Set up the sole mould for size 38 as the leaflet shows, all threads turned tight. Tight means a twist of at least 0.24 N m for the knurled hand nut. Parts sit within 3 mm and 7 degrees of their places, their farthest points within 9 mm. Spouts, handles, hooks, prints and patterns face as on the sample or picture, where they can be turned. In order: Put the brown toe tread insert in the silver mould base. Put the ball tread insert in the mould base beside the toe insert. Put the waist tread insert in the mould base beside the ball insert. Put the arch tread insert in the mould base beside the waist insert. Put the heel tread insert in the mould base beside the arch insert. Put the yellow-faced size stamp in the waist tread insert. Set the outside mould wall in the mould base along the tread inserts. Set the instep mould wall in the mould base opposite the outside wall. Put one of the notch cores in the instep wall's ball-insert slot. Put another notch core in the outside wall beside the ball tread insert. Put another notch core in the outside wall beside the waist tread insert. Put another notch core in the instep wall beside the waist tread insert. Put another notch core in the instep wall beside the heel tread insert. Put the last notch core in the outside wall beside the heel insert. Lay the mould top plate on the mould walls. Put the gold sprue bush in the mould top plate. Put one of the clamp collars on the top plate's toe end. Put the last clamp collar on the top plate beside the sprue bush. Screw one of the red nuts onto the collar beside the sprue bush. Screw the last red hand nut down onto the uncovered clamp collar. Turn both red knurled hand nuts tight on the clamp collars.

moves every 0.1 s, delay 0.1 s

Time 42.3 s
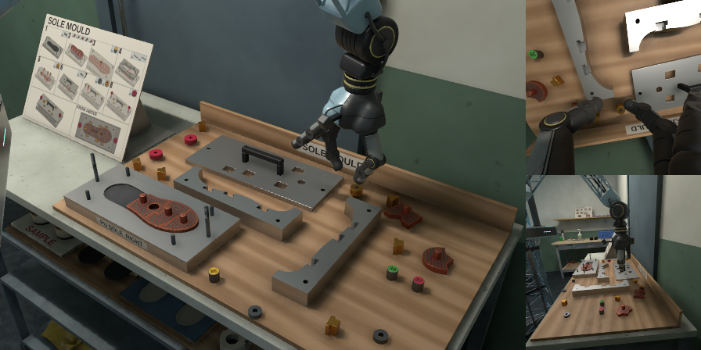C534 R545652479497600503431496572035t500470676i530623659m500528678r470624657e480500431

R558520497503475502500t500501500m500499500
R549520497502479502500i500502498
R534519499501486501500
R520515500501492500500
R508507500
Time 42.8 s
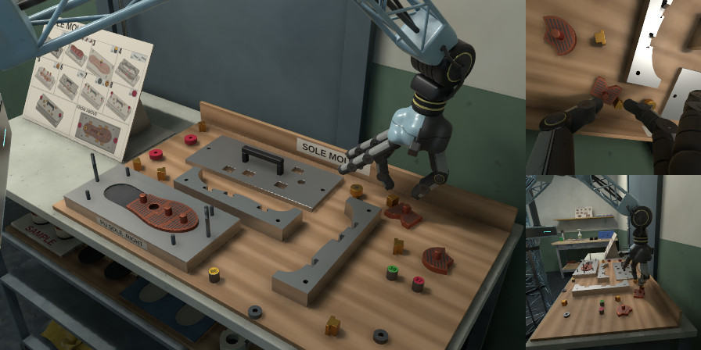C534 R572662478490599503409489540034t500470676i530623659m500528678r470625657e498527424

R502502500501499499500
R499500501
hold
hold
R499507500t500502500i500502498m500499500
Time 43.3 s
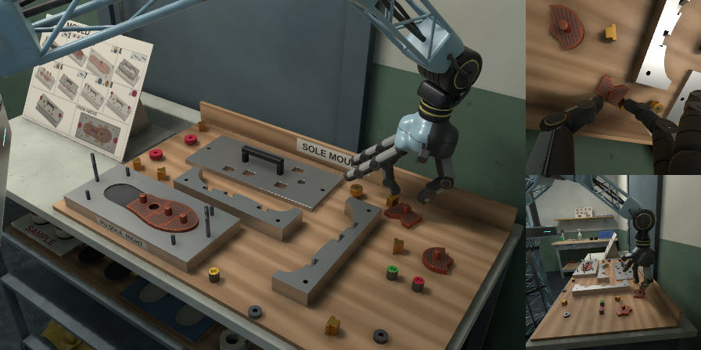C534 R574664478490599504408490537034t500470676i530623659m500527678r470625657e499530424

R500514500500499500500t500505500m500495500
R500519500t500505500m500495500
R500517500t500505500m500495500
R499513500t500505500m500495500
R499509500t500505500m500495500
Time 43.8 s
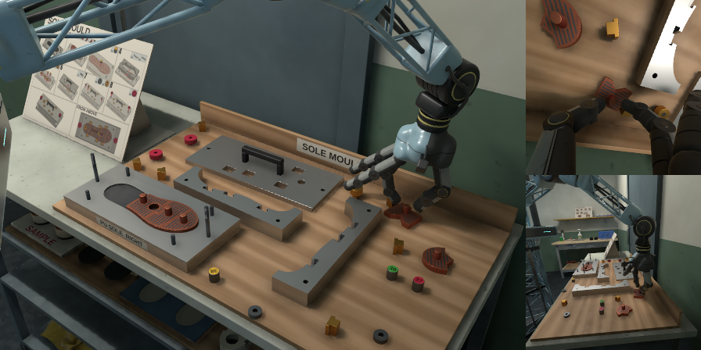C534 R574671478490599504407489536024t500475676i530622659m500523678r470625657e500535424

Rt500505500m500495500
Rt500505500m500495500
Rt500505500m500495500
Rt500505500m500498500
Rt500503498i500502498m500493497r500499501
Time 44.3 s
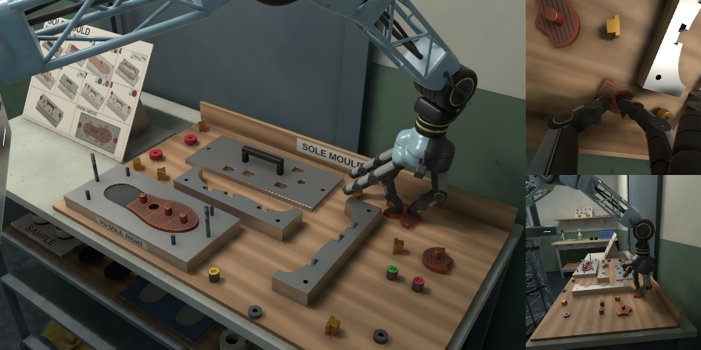C534 R574673478491599504407490536012t500482676i530622659m500517679r470625657e501536425

Rt500511495i500499501m500479491r500496503
Rt500519491i500496504m500467483r500493506
Rt500521490i500493506m500465481r500493506
Rt500522490i500491506r500492506
Ri500492506r500492506
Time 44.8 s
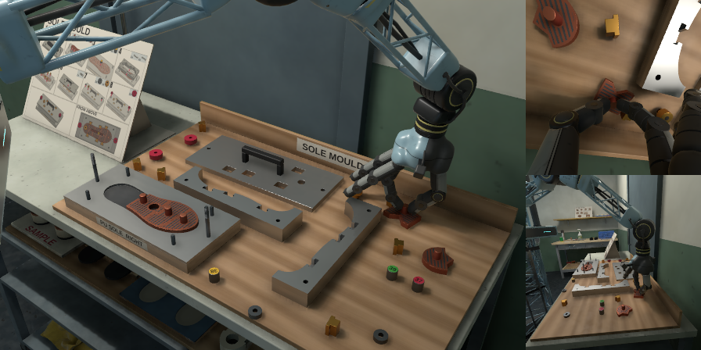C534 R574673478491599504407490536007t500484675i530616664m500514678r470618663e501536425

R501499500i500492505r500492506
R500491500t500521490i500492505r500492505
R498481500
R488470500500503500500i500494504r500496502
R475466500500506500500i500494503r500494503
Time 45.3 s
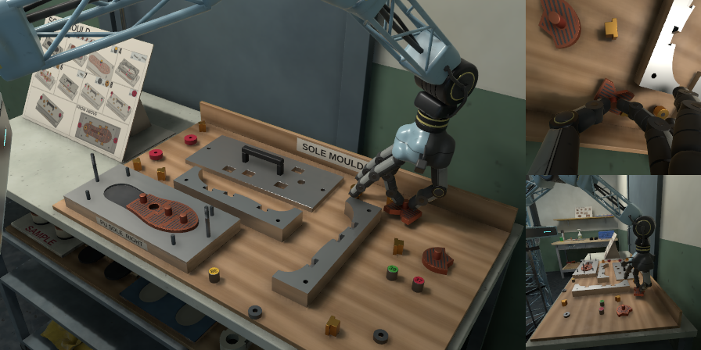C534 R573668478491599504407490536007t500484675i530605672m500514678r470606671e500534424

R459471502500510500500i500496502r500493504
R446480502499514500500
R439489502499516501500i500498501r500495502e472453510
R437492502500516501500e471458512
R436494502500516501500
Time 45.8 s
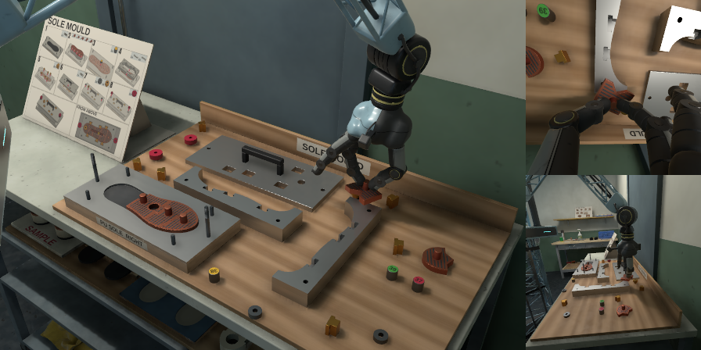C534 R552658479492600505416490553007t500484675i530599675m500514678r470598675e490510426

R436495502500516501500i500498500r500498501
R436495503499516501500
R436495503499516501500i500498501
R436495503500516501500
R436495502500516501500
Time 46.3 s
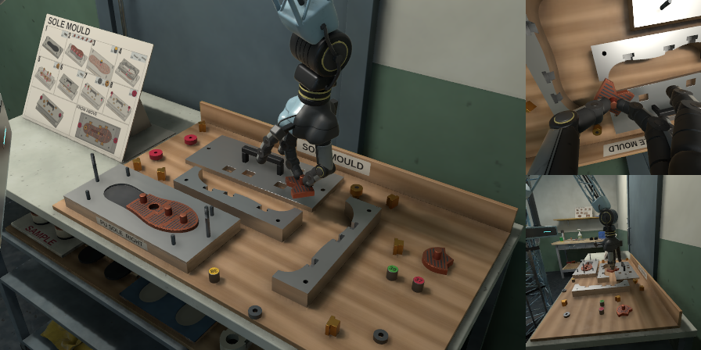C534 R516656480494600508437490577007t500484675i530596676m500514678r470595676e474492432

R437495502500516501500e465478516
R436495503500516501500
R436496503499516500500
R436496502499516501500
R436495502500516501500
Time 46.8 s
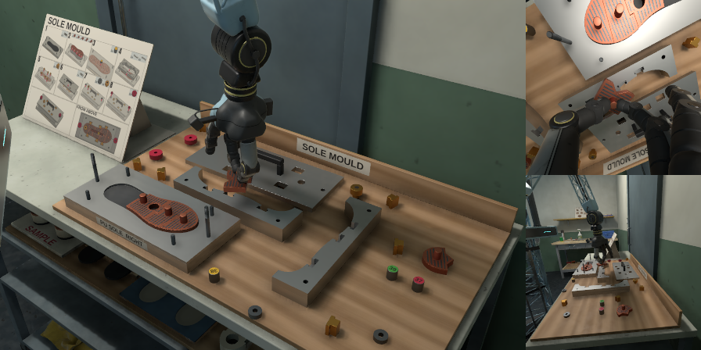C534 R484654482497599510462490592007t500484675i530595676m500514678r470595676e456480439

R437495502500516501500
R437495502500516500500
R436496503499515500500
R437498502499515501500
R440501502500515501500
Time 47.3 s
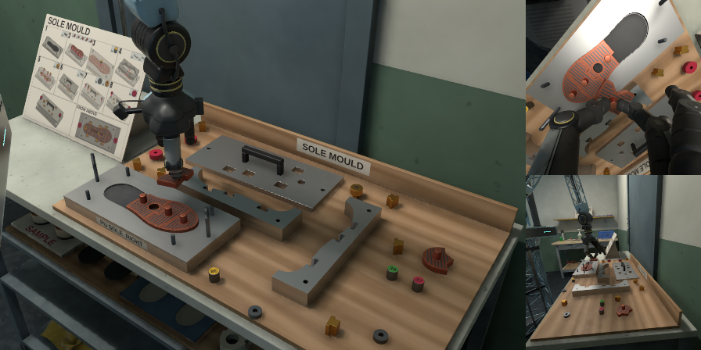C534 R454653483499599510487490599007t500484675i530595676m500514678r470595676e436473446

R447510501500514501500
R455518501500511500500
R472522501500507500500
R486520500
R497512499500501501500
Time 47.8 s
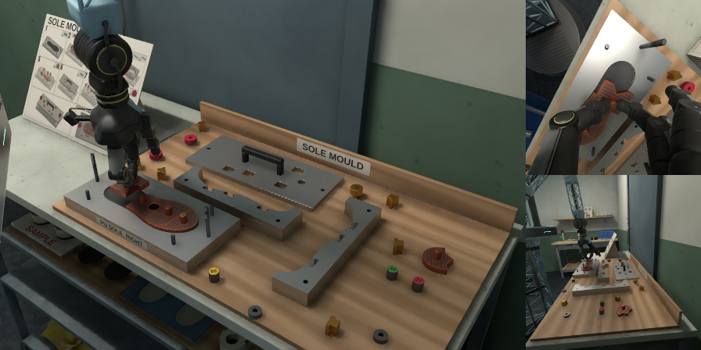C534 R429660484502599510510490599007t500484675i530595676m500514678r470595676e425476456

R499504500
hold
hold
hold
hold
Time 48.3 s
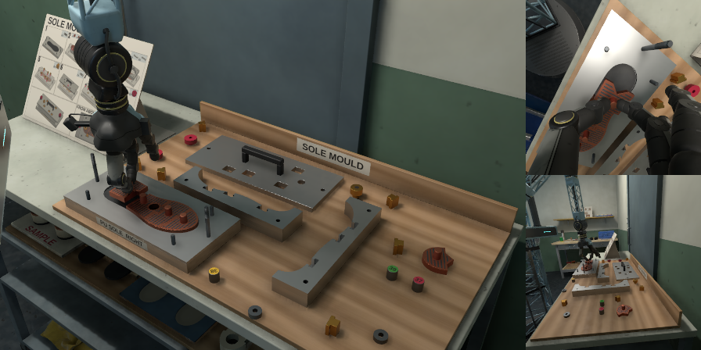C534 R428662484501599510510490599007t500484675i530595676m500514678r470595676e427479459

hold
R501499499
hold
hold
hold
R500499499500502499500
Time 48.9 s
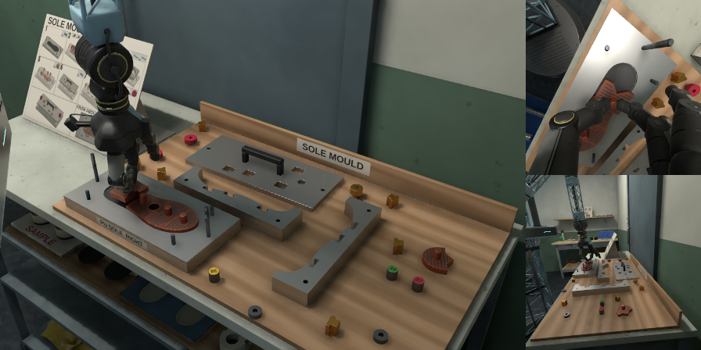C534 R429662484501599510510490599007t500484675i530595676m500514678r470595676e427479458

R500499498501503499500
R499499499
R500500499
R500503500
R500506500
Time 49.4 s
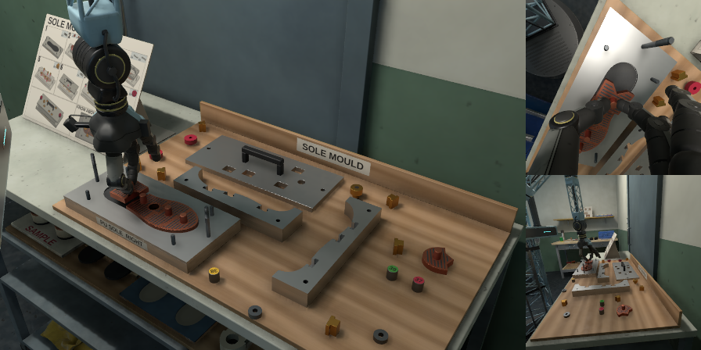C534 R429663484502599511513489599007t500484675i530595676m500514678r470595676e428479458

R500507500
R500506500
R500504500
R500502499
hold
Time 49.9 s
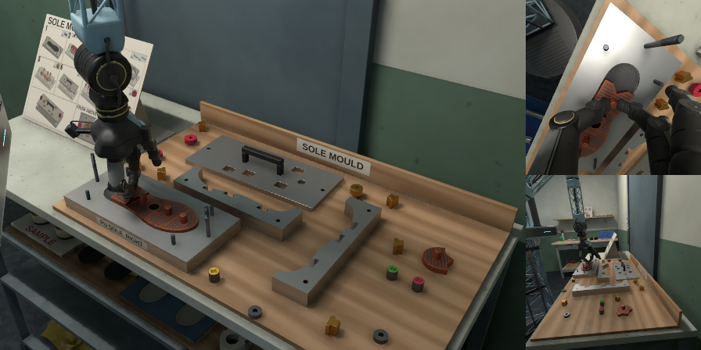C534 R429666484502599511512489599007t500484675i530595676m500514678r470595676e430482460

hold
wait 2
R501500499t500516493m500473487
R500501499t500505498m500490496
Rt500499500m500500501
R500499500m500501500
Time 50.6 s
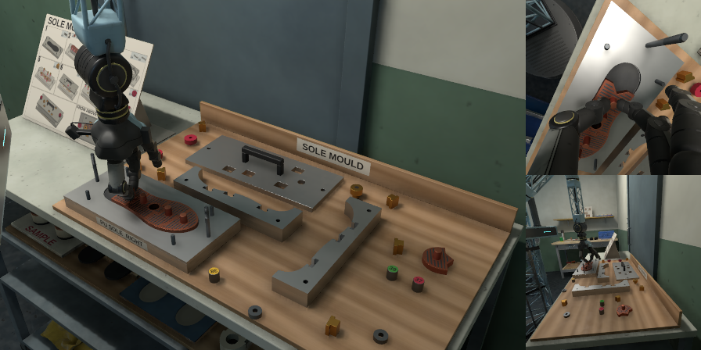C534 R429667484502599511512489599008t500484675i530595676m500515678r470595676e431483460

hold
R500498500t500500499m500500499
R500490500t500498499m500502499
R503481499t500493500i500510495m500507499r500510495
R516476495499500500500t500488501i500517490m500511500r500517491
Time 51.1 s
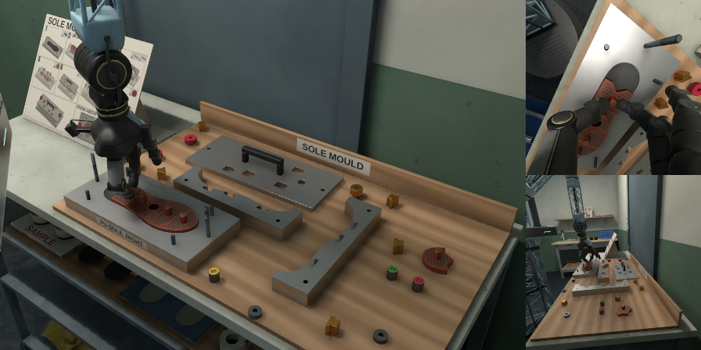C534 R429664484502599511512489599014t500481675i530596676m500518678r470595676e430482460

R532479492t500491501i500517490r500517490
R548486489499501501500i500515489r500516489
R557494485i500513490r500513490
R562499483499501500500i500510492r500510492
R563501483498501500500t500499500r500506495e528505488
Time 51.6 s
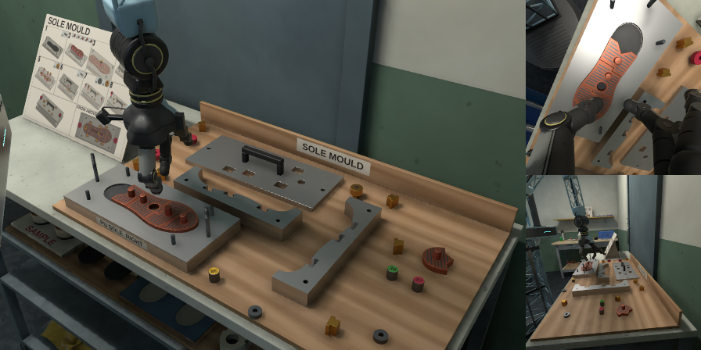C534 R450656478501600510513490599033t500471676i530620661m500528678r470620661e434474449

R563502483i500503497e526507490
R563502484499501500500i500501499r500502498e527508489
R564502483499501499500e527509488
R564502483e527510489
R563502483499501500500e526512490
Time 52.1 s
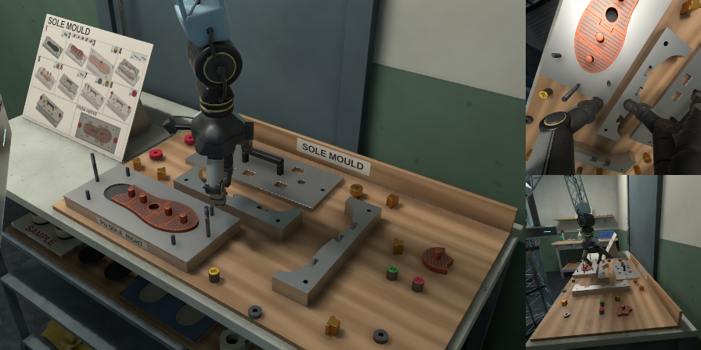C534 R482657469501600507514493599034t500470676i530625657m500528678r470624657e450478443

R564501483498501500500e526513490
R563502483e526515490
R563501483499501499500e526516491
R563502483499501500500
R564502483
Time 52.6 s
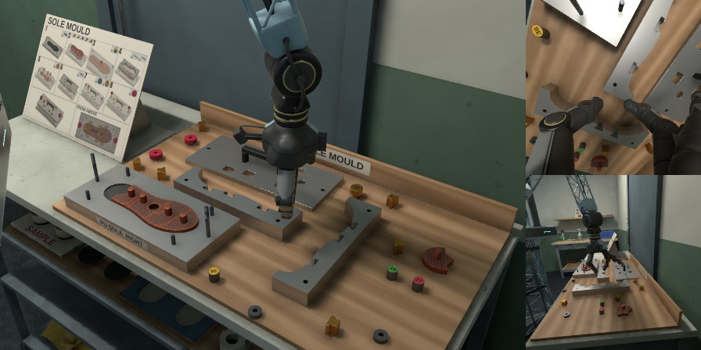C534 R515658460501600505516495599034t500470676i530624657m500528678r470625657e463485437

R564503483499501499500
R564502483499501499500
R563501483499501499500e524525493
R563502483
R563502483499500499500
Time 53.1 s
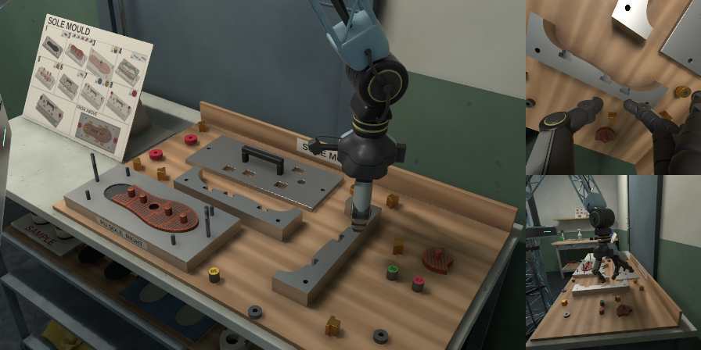C534 R548659452500600502517498599034t500470676i530624657m500528678r470625657e477497433

R563502484499501500500
R559505485499501500500
R553507486499501499500
R539510490
R524510493
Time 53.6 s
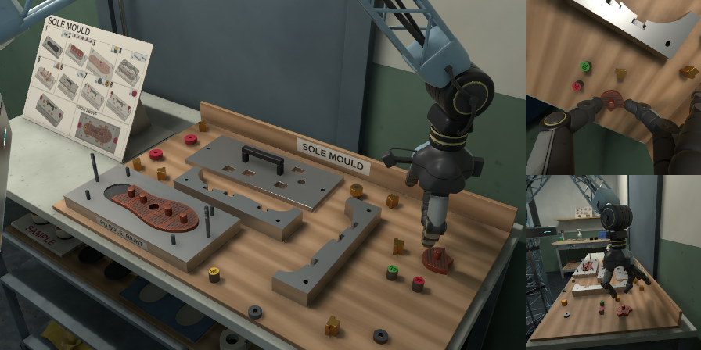C534 R578662444500600500518500598034t500470676i530624657m500528678r470625657e491514427

R511508497500500499500
hold
hold
hold
hold
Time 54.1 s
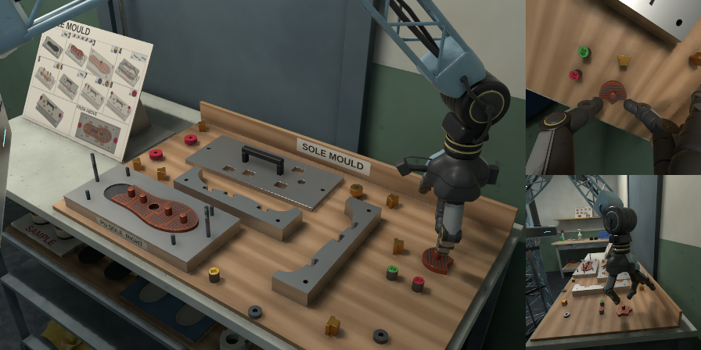C534 R582664443500600500518500598034t500470676i530624657m500528678r470625657e494520426

hold
R499500500
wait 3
R500506500t500503500m500497500
R500513500t500505500m500495500e502510505
R500519500m500495500
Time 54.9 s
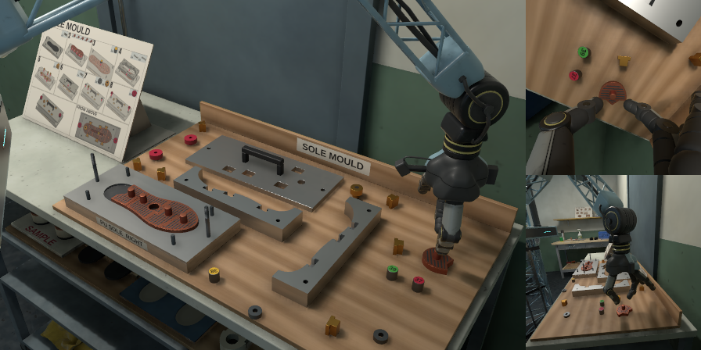C534 R582665443501600500518500598034t500471676i530624657m500528678r470625657e495520426

R500518500t500505500m500495500
R500514500t500505500m500495500
R500508499t500505500m500495500
R500503500t500505500m500495500
Rt500505500m500495500
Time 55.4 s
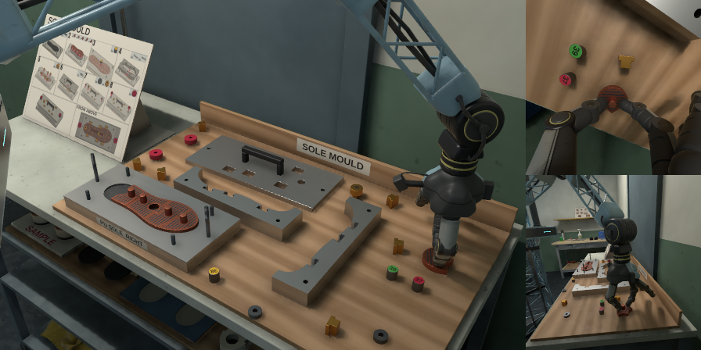C534 R582673443501600500518500598018t500478676i530624657m500520678r470625657e496526427

Rt500505500m500495500
Rt500499500m500495500
Rt500504498i500499501m500493497r500499501
Rt500513495i500494505m500480491r500495505
Rt500522490i500493506m500470483r500493506
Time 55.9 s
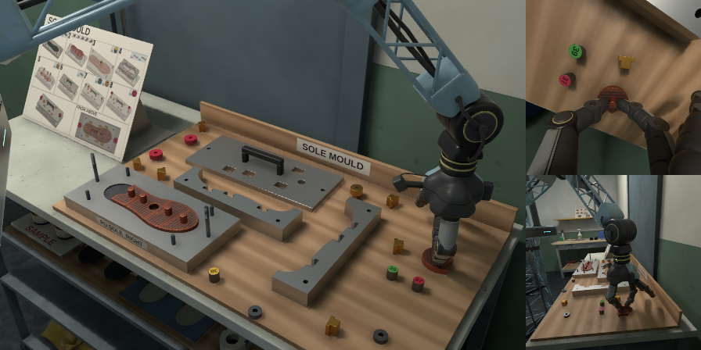C534 R582673443501600500518500598010t500481676i530624658m500514678r470624657e496526427

Rt500523489i500492506m500468482r500493506
Rt500523489i500492506m500467482r500492506
Ri500492506r500492506
R500498500i500492505r500492506
R500491500i500492505r500492505
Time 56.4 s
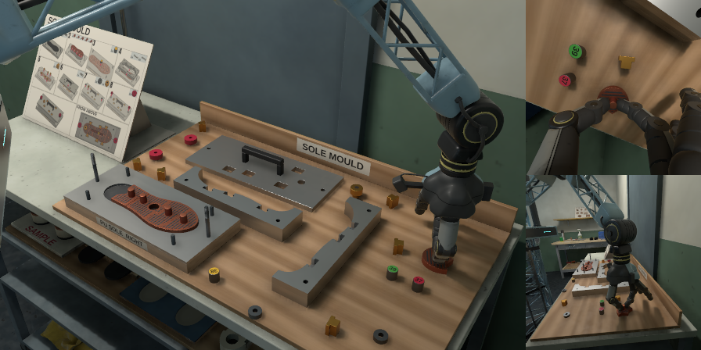C534 R582673443501600500518500598007t500483675i530613666m500514677r470614666e496526427

R497482501i500492505r500492505
R485475504500501500500i500492505
R470474509500502500500i500492505r500494503
R456480513500504500500
R447486516499504501500i500497501r500496502
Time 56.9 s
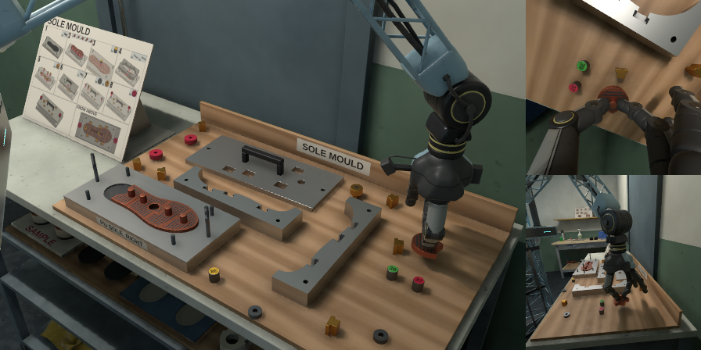C534 R574664445501600501520499598007t500483675i530600675m500514677r470602673e492516428

R442491517499504501500r500496502
R441493518500504501500e470471519
R440494518500505500500i500497501r500497501
R440495518500505500500
R440495518500505501500r500497501
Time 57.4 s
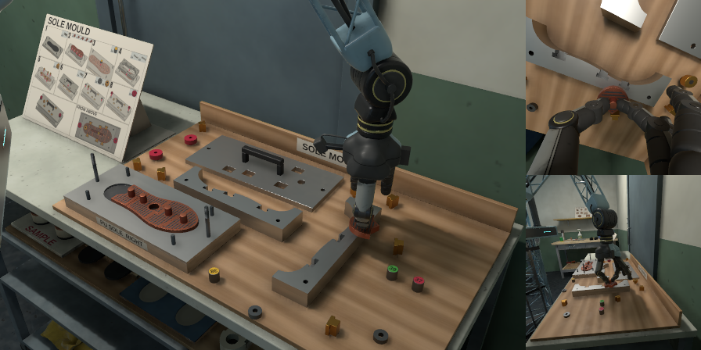C534 R544660454501600500528499596007t500483675i530596676m500514677r470597676e477500437

R440495517500504501500
R441494518499504501500
R440494518499504501500
R440494518500505501500
R440495517500505501500e465485516
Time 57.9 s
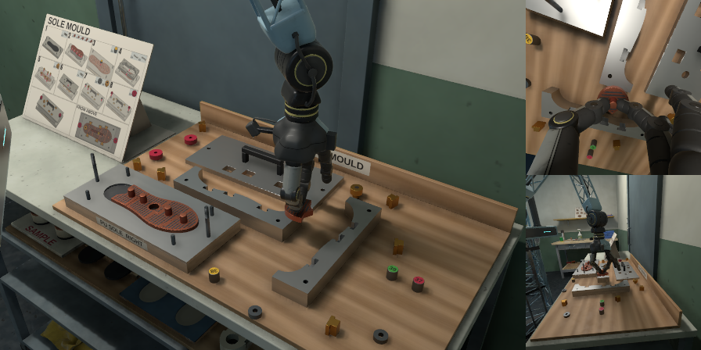C534 R516658462501600500535500594007t500483675i530595676m500514677r470594676e461488444

R441494517500505501500e463486517
R440495518500504501500
R441495518500504500500
R441495517499504500500
R440494518499505501500
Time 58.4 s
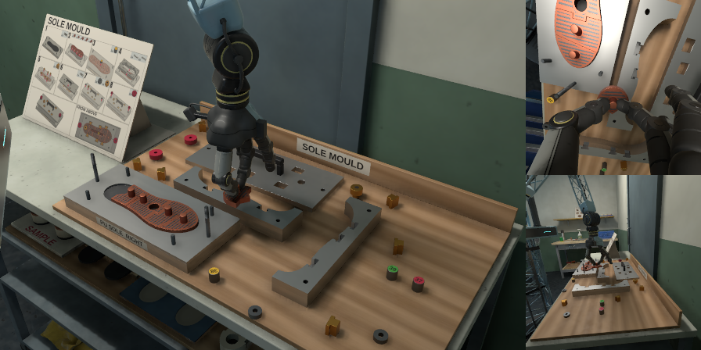C534 R483656472501600500544499590007t500483675i530595676m500514677r470594676e442481451

R440495518500505501500
R441495517500505500500
R441495517500504500500
R440495518500504501500
R441495518500504501500e454495509
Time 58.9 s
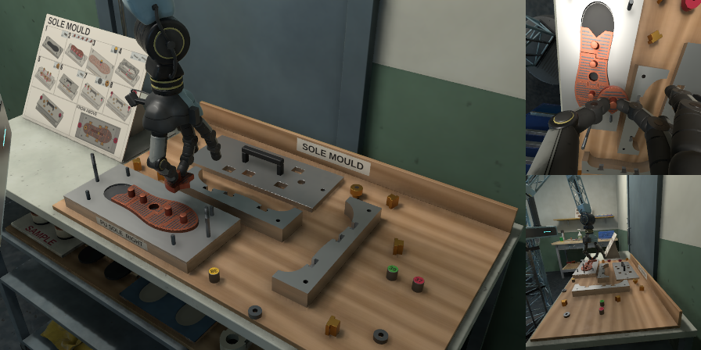C534 R452653482501600500551500586007t500483675i530595676m500514677r470594676e421476457

R443497517500504501500e452497510
R444501516500504500500e456501510
R450510514500504500500e467507512
R459518512500503501500
R474521507500502501500
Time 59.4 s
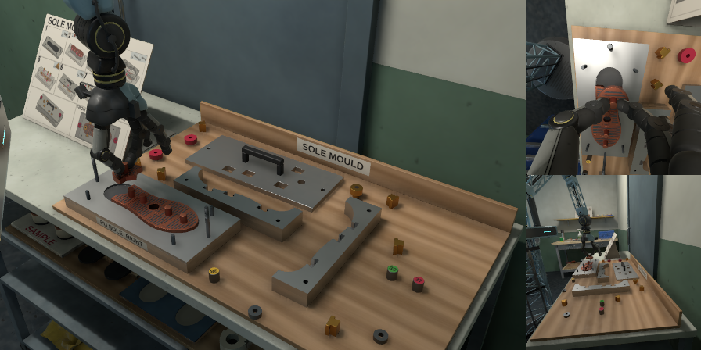C534 R424655490501600500557500582007t500483675i530595676m500514677r470594676e399475463

R488519503
R497511500
hold
R501499500
hold
